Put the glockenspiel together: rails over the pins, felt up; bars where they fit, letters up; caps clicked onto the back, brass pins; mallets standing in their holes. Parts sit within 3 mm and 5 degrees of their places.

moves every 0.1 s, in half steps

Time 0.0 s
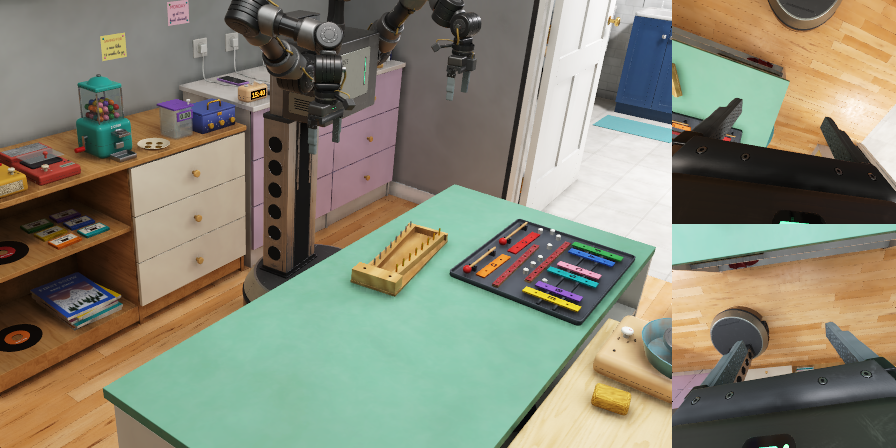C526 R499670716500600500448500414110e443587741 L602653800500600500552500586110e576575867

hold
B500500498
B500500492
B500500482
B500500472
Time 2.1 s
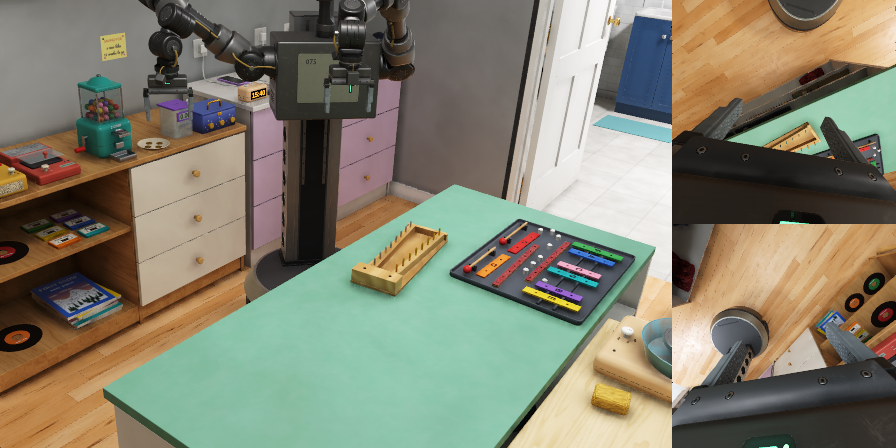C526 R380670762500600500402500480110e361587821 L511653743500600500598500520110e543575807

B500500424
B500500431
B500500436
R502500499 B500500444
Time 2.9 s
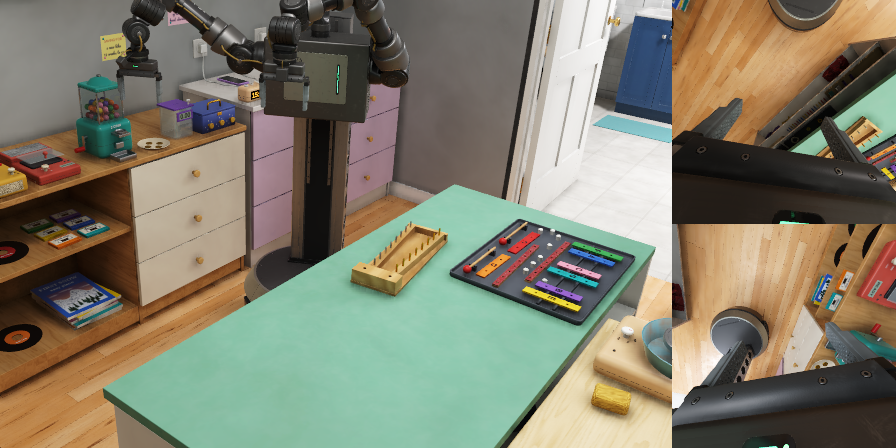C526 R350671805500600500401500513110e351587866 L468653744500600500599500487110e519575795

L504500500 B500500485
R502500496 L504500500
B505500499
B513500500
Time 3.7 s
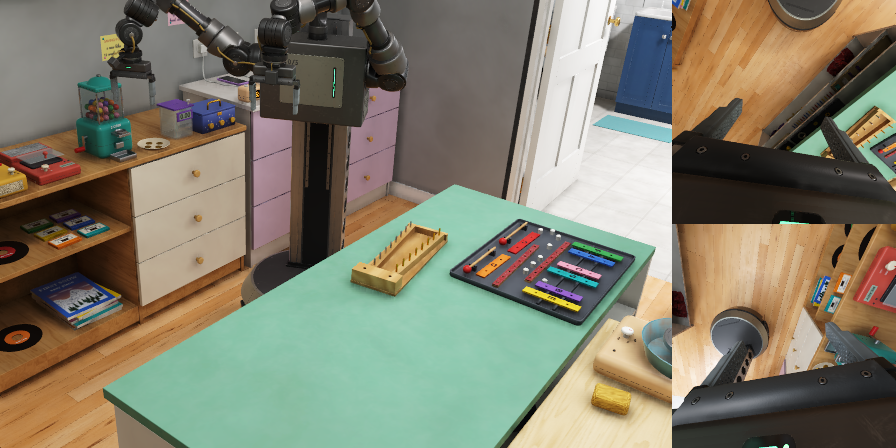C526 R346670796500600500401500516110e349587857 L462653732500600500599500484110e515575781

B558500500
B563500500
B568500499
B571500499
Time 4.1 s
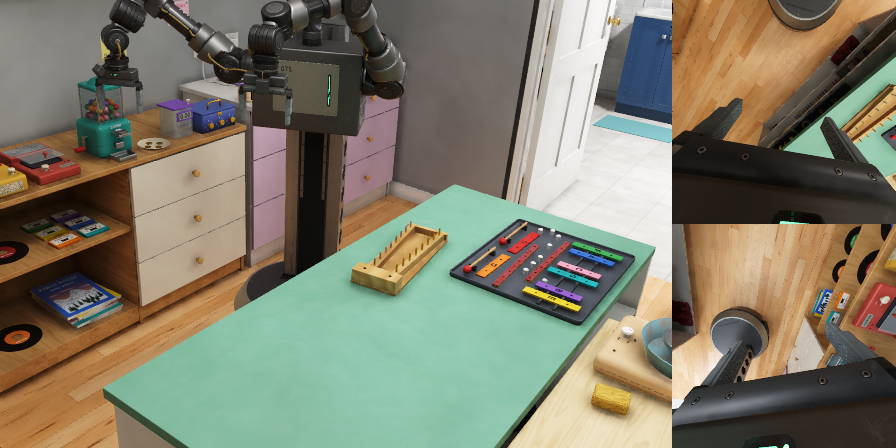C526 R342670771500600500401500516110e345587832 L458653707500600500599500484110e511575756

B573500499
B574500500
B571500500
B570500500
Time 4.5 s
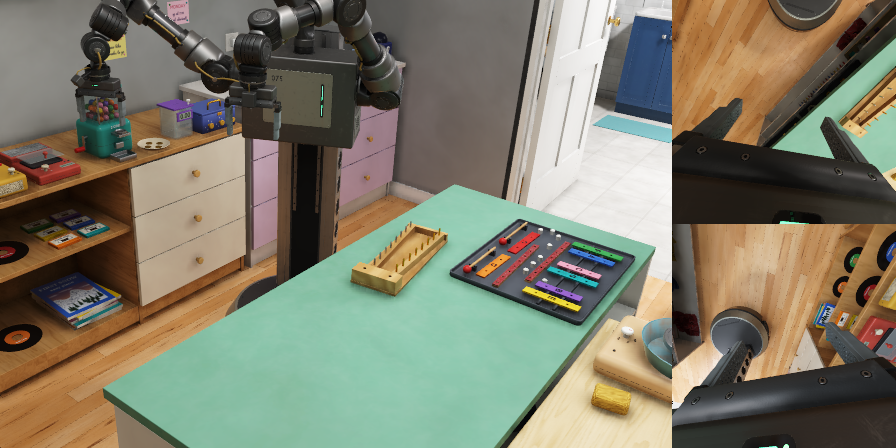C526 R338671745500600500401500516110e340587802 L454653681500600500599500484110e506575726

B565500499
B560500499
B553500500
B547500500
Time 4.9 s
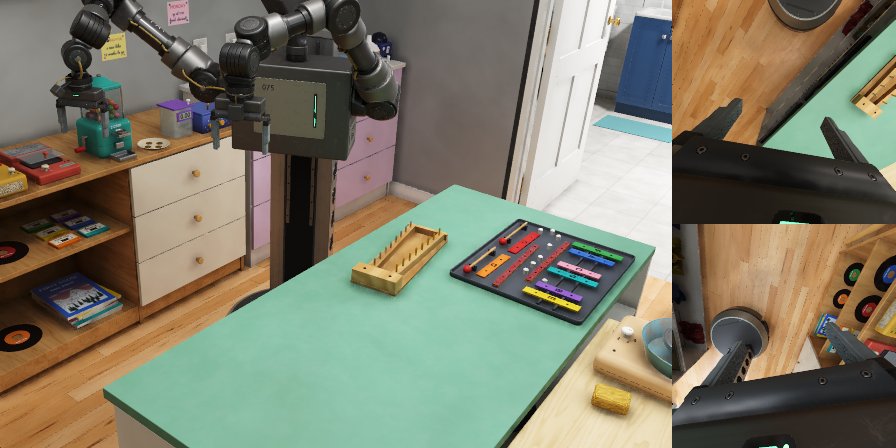C526 R333671716500600500401500516110e336587778 L449653652500600500599500484110e502575701

B537500500
B528500500
B518500500
B509500500
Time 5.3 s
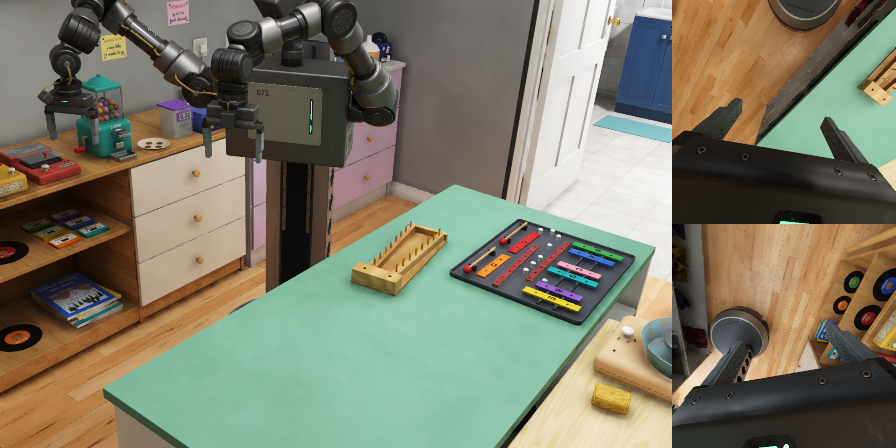C526 R331671704500600500401500516110e334587765 L447653640500600500599500484110e500575689

B502500507
B499500520
R502498499 L503498501 B499500536
L505500497 B500500551
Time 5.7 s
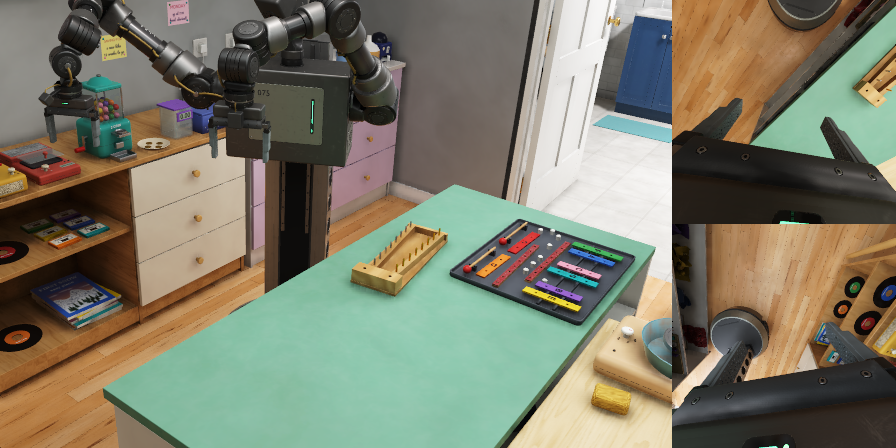C526 R334670697500600500401500511110e334587758 L453652639500600500599500489110e504575690

B500500563
R504500495 L505502497 B500500571
B500500575
B500500576
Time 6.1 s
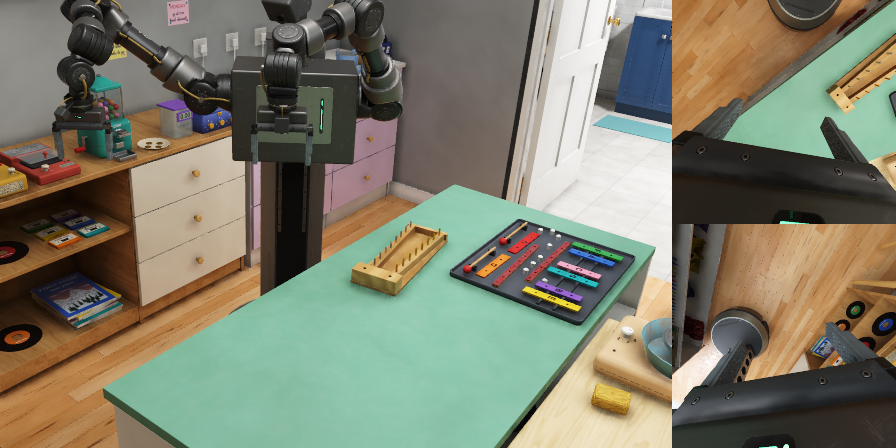C526 R351671670500600500400500492110e339586730 L479653637500600500600500508110e519575697

B500500572
B500500563
B500500554
B500500541
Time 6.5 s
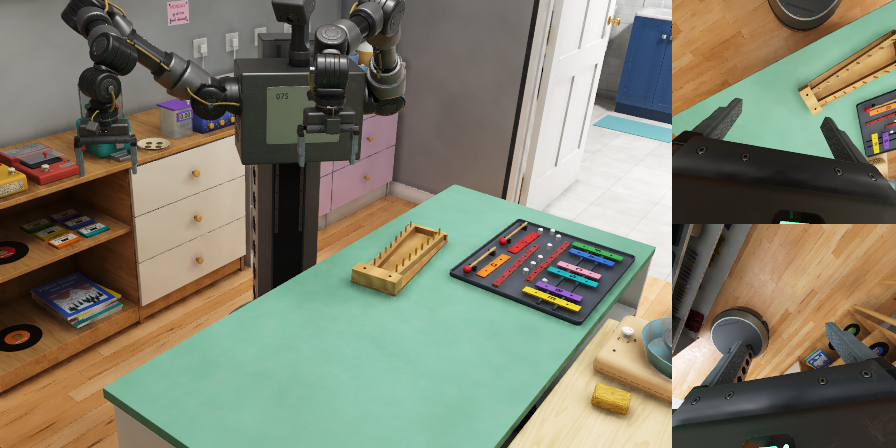C526 R372670649500600500404500474110e349586706 L504653640500600500596500526110e531575706

R498500504 L498498501 B500500525
hold
R495500503 L496498500
hold
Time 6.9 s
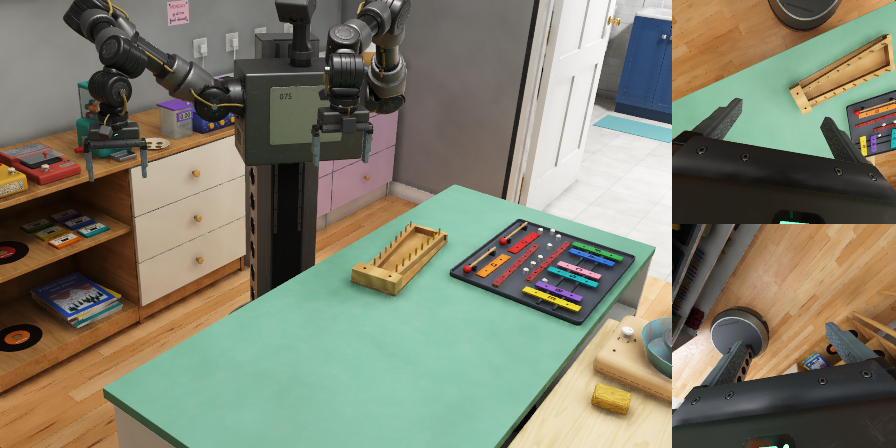C526 R377670645500600500405500469110e351586700 L509653641500600500595500531110e534575709

hold
hold
hold
L500500500
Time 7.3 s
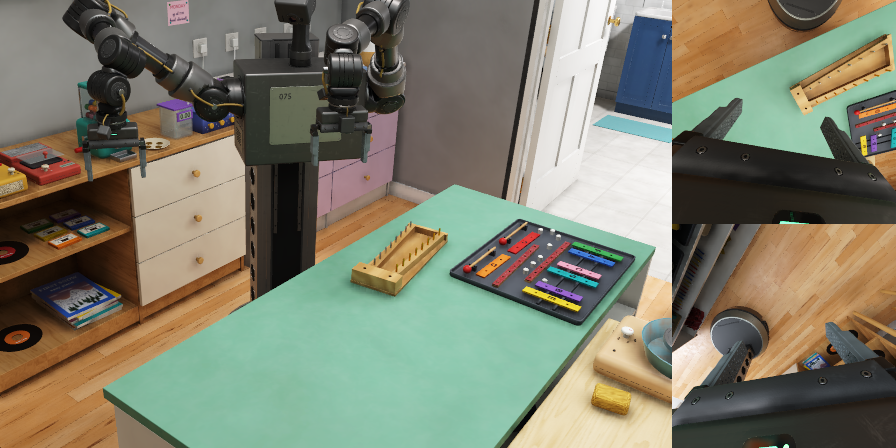C526 R377670645500600500405500469110e351587701 L509652641500600500595500531110e534575709

hold
hold
hold
L517508506
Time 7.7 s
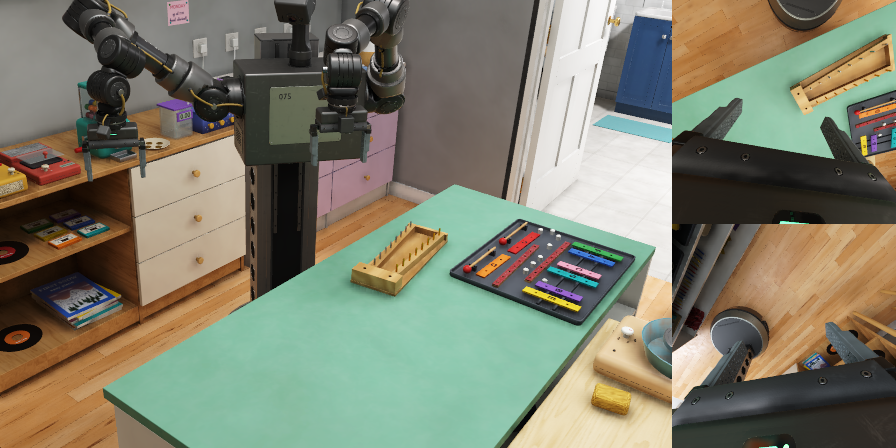C526 R376670645500600500405500469110e351587701 L509652641500600500595500531110e533575709

L537516516500500500460
L564528528500496500460
L587536535500488500460
L606546543500470500460
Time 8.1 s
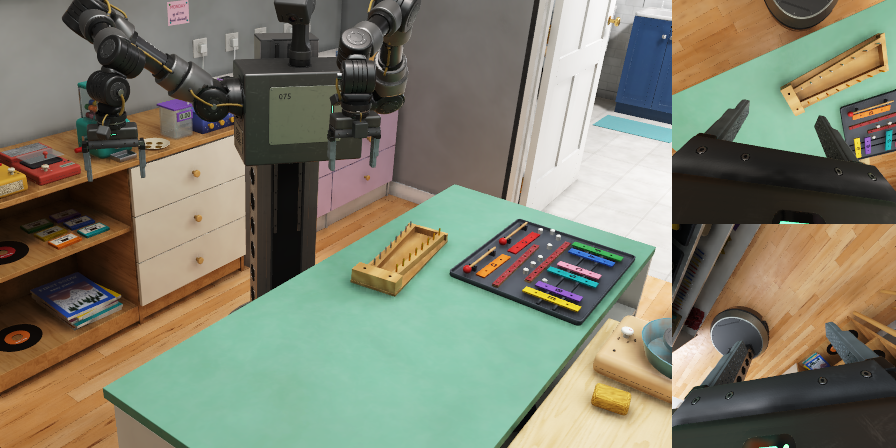C526 R376671645500600500405500469110e351587701 L519657645500600500594500533085e543573710

L616550546500452500460
L620554549500434500460
L622554548500426500460e637530509
L622554543500422500461e652554503
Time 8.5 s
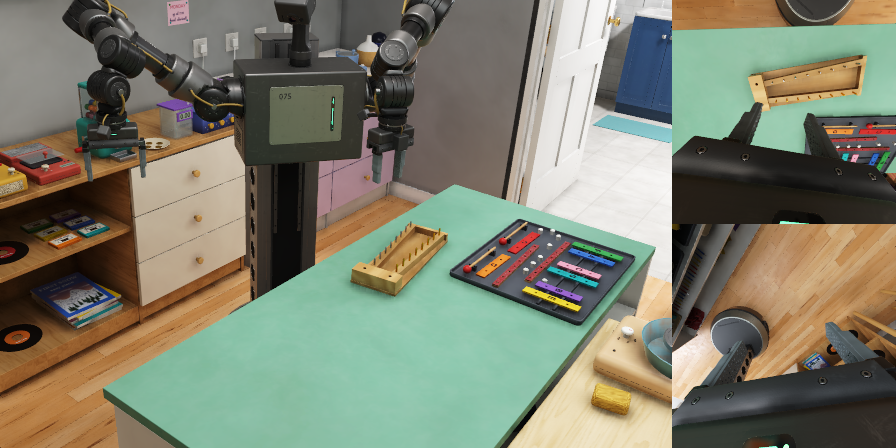C526 R376670645500600500405500469110e351587701 L542667654500600500574500567052e565574713

L624554539500420500500e653570505
L626554534502420499500e636572512
L626554531502420499500e624574519
L626554527502420499500e608574523
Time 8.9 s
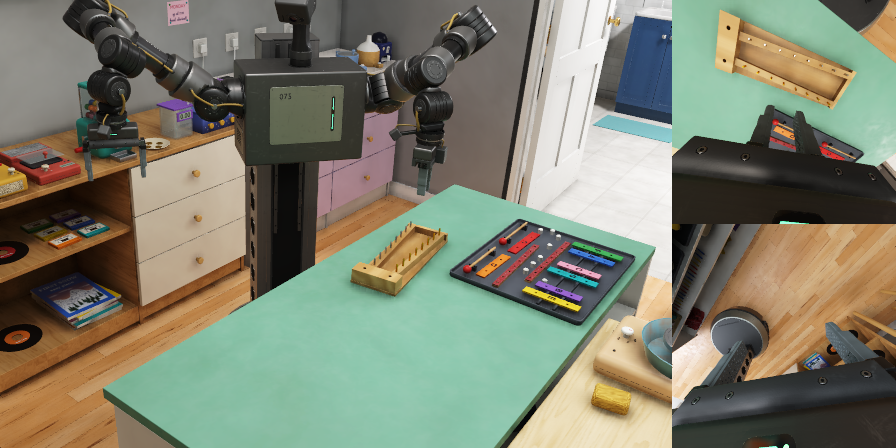C526 R377670645500600500405500469110e351587701 L566678661500600500530500595028e593588715

L628554521500420500500e597574528
L628554514499420498500e579566529
L628554510499422498500
L629554504499420498500
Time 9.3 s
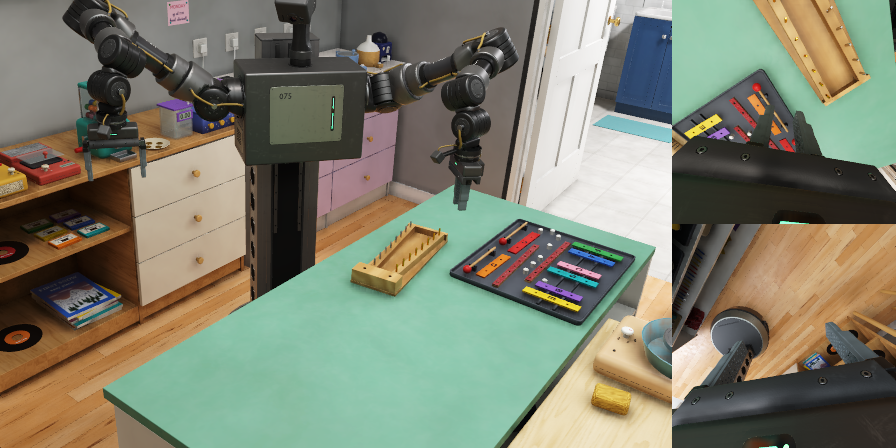C526 R377670645500600500405500469110e351586701 L590688664500600500477500597028e610601721

L630554501500420500500
L628554498500422500500
L628554498500428500500
L616560498499442498500
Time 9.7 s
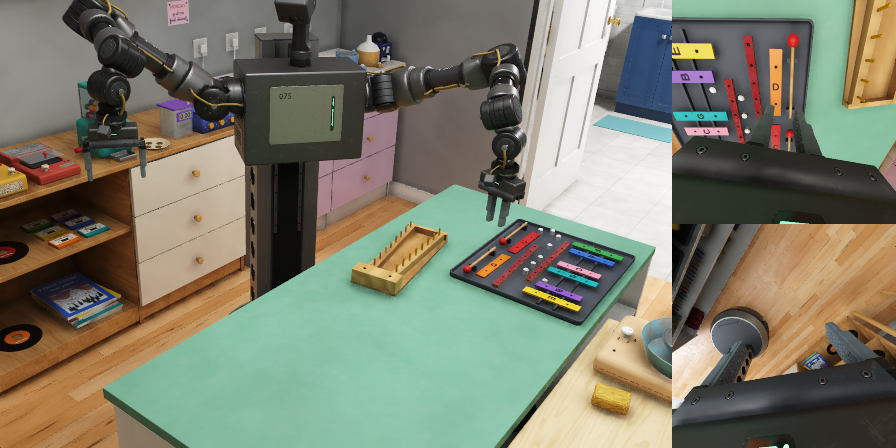C526 R377670645500600500405500469110e351586701 L615699665499600500431499573028e617612724

L597564497499460498500
L565568497499478498500e514560488
L535568496
L510556497
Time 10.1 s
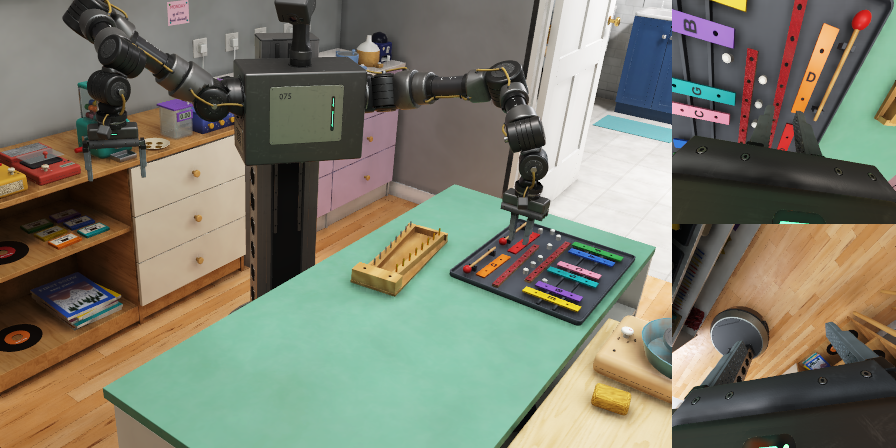C526 R377670645500600500405500469110e351587701 L630712665499600500418499558028e620623722

L501538497
L498518497e503520498
L497508499e504518500
hold
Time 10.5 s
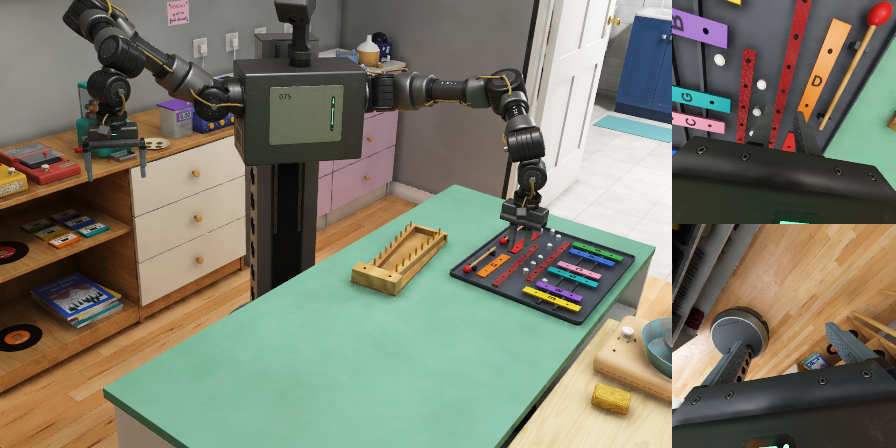C526 R376670645500600500405500469110e351587701 L630717664500600500419500558028e621627722

hold
hold
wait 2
L495498487
L488498475
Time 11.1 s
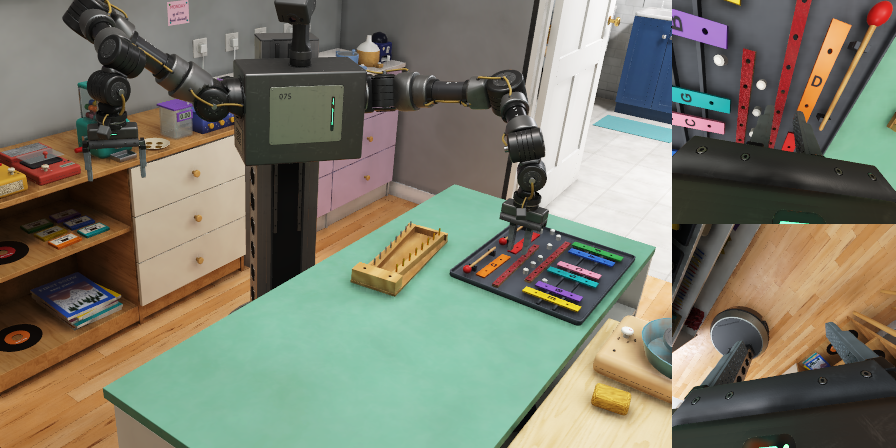C526 R377670645500600500405500469110e351587701 L630717664500600500419500558028e621628721

L481498463
L480498461
L484500468
L491504480
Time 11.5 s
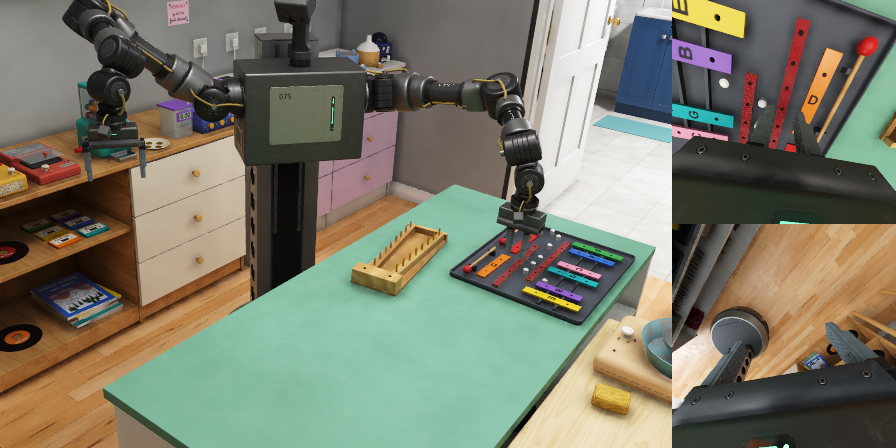C526 R376671645500600500405500469110e351587701 L626717657500600500419500558028e616628715

hold
L499504498
hold
hold
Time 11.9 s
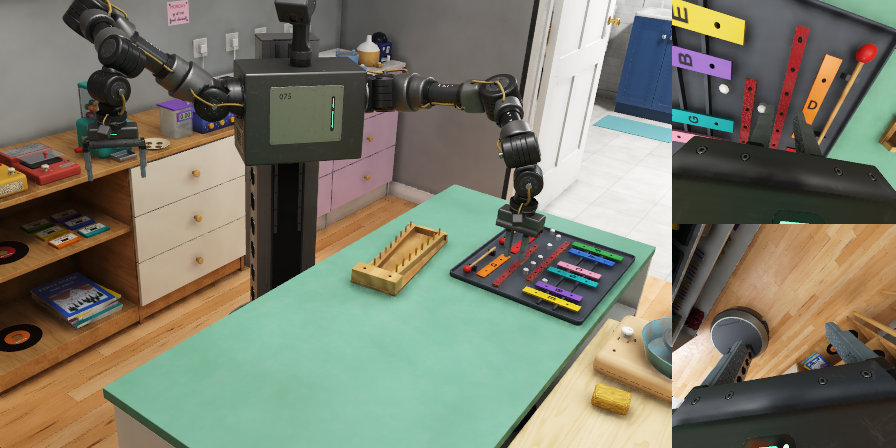C526 R377670645500600500405500469110e351587701 L625718656500600500419500558028e616629714

hold
L508498509
L516496521
L523496533
L524496534
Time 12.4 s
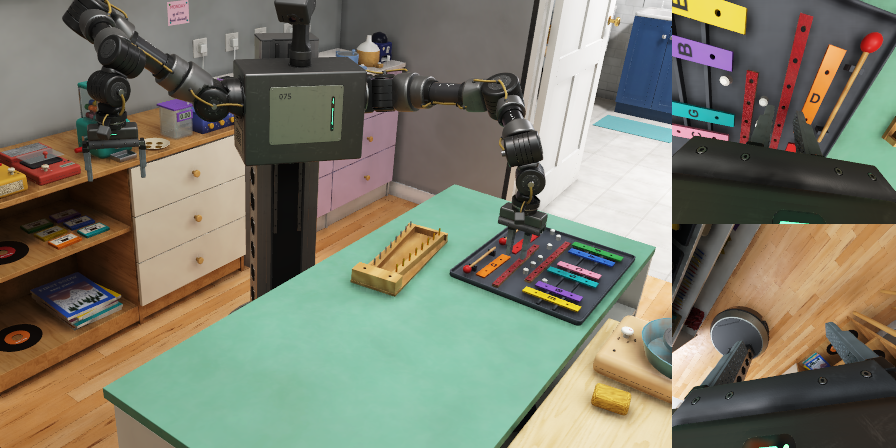C526 R377670645500600500405500469110e351587701 L628717659500600500419500558028e618628717

L518500527
L511504515
L504504507
L502502503
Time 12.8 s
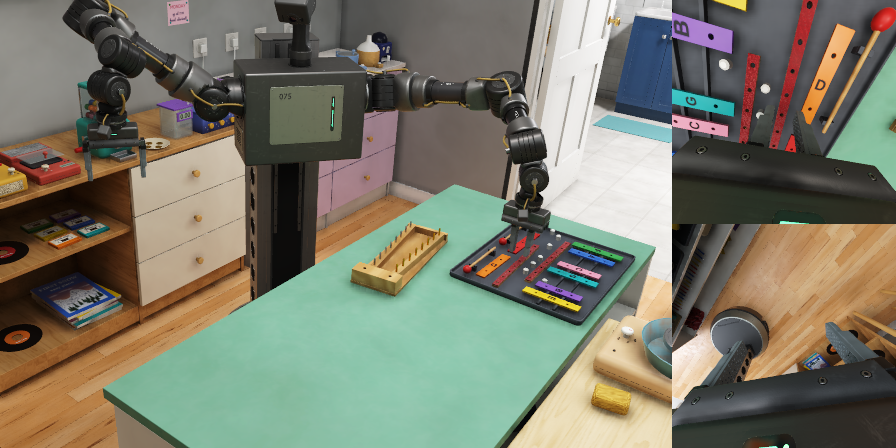C526 R377670645500600500405500469110e351587701 L631718663500600500419500558028e620628720

hold
hold
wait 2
L500514500
L501528502
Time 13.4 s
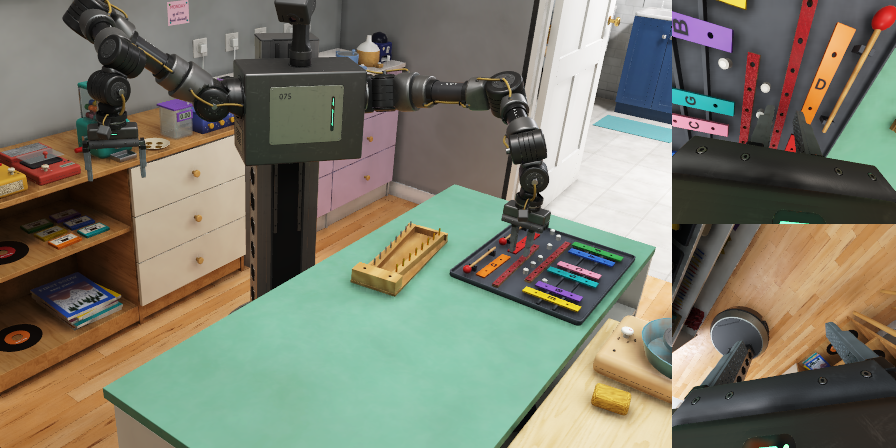C526 R377670645500600500405500469110e351587701 L631718663500600500419500558028e621628720

L502540503
L501538502
L500532500
L500522500
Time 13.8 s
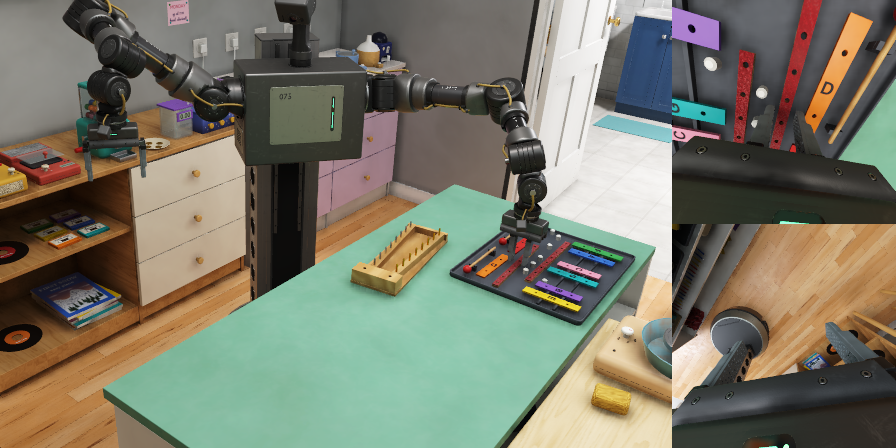C526 R377670645500600500405500469110e351587701 L631726663500600500419500558028e621633720

L500512500
L500506500
L500502500
L500502500500500500472
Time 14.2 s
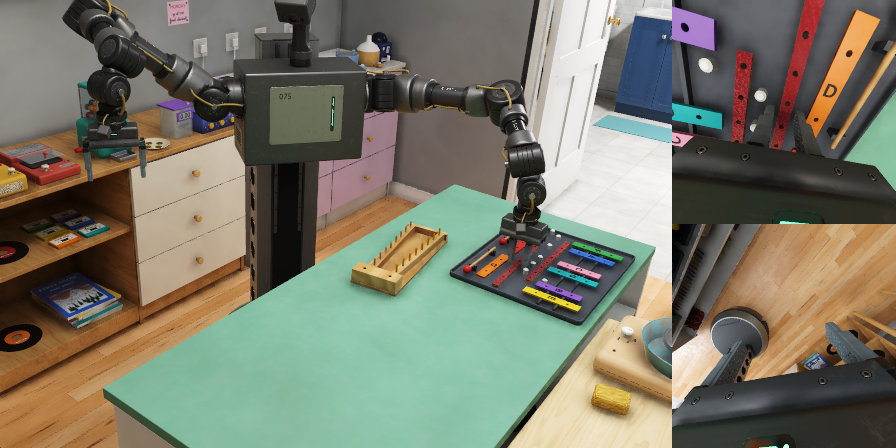C526 R377670645500600500405500469110e351587701 L631727663500600500419500558028e621634719

L500500500
hold
hold
hold
hold
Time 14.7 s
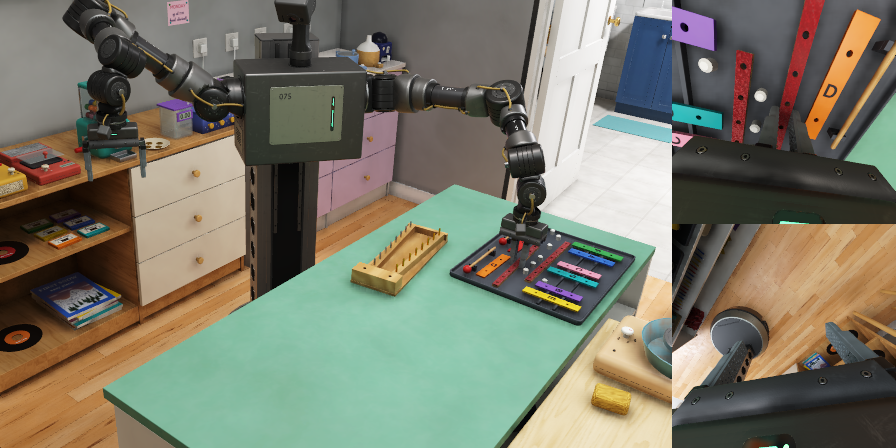C526 R377670645500600500405500469110e351587701 L631728663500600500419500558015e621634719

L500482500
L500460500
L496428500
L488408503502498499500
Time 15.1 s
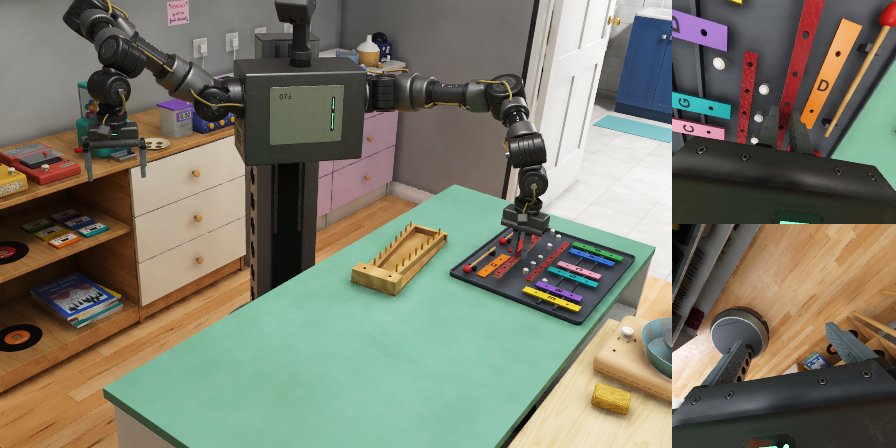C526 R377670645500600500405500469110e351587701 L630718663500600499419500558015e621630720

L461408504502496499500
L431424508502494499500
L403454512500494500500
L390480513501492502500e495478503
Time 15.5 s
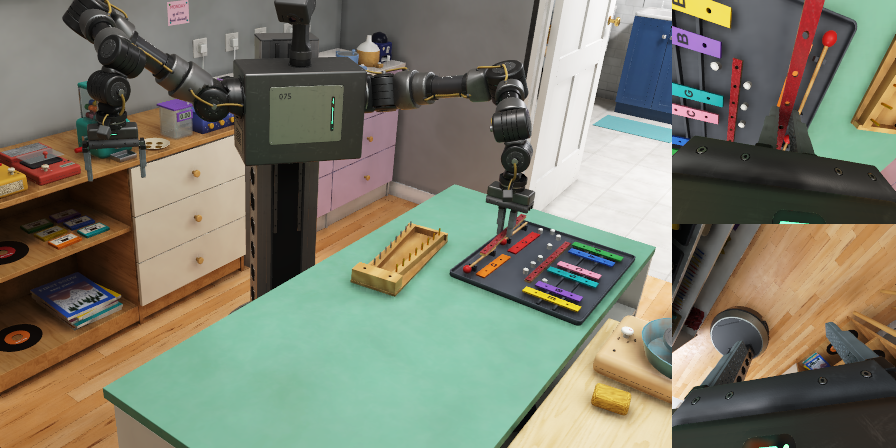C526 R376670645500600500405500469110e351587701 L617705665501600500417501555015e621621723

L382498512501492502500e486474492
L381500510501492502500e481476483
L378500512501492502500e479486475
L378500512501492502500e476492470
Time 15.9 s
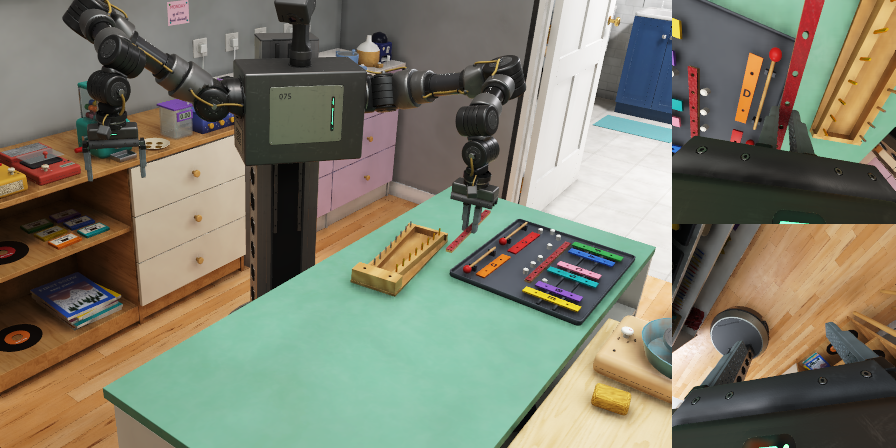C526 R376670645500600500405500469110e351586701 L594705667501600500414500550015e618617721

L378500512501492502500e469492462
L381502513501492502500e463492456
L379502514501492502500
L378502512500492500500
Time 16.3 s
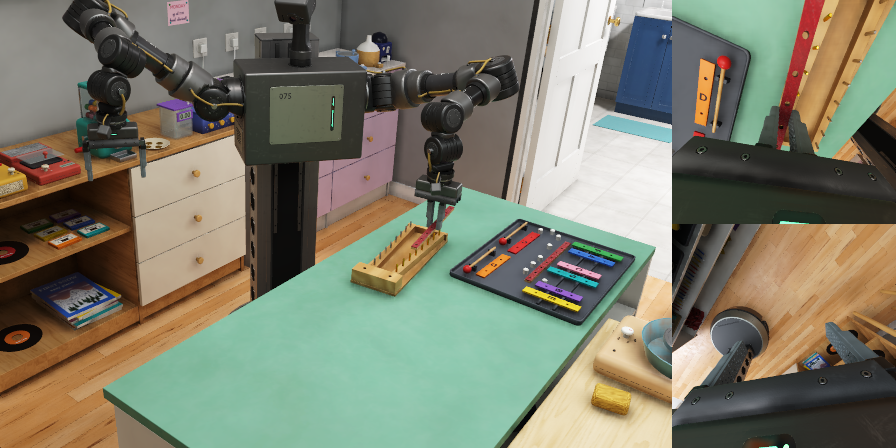C526 R377670645500600500405500469110e351586701 L571705670500600500411500546015e611615713

L380500511500494500500
L390504510500496500500
L415522509501498502500
L447542508
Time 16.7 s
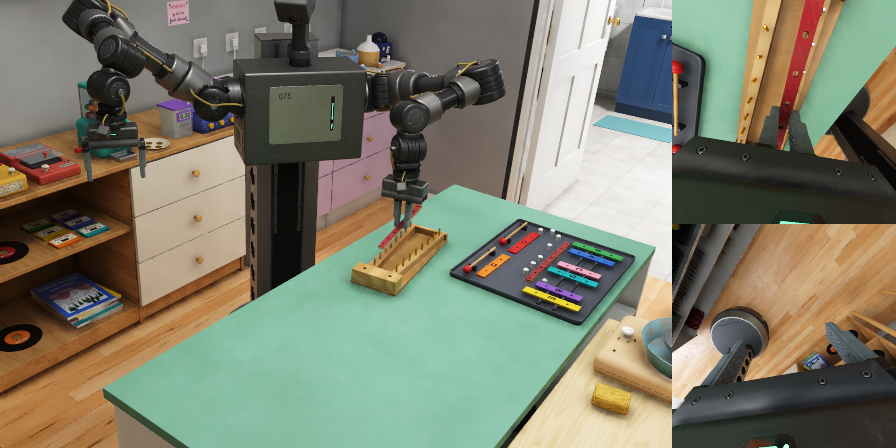C526 R376671645500600500405500469110e351586701 L551708671501600500410501543015e600616702

L476544502
L494534501
L500518500
hold
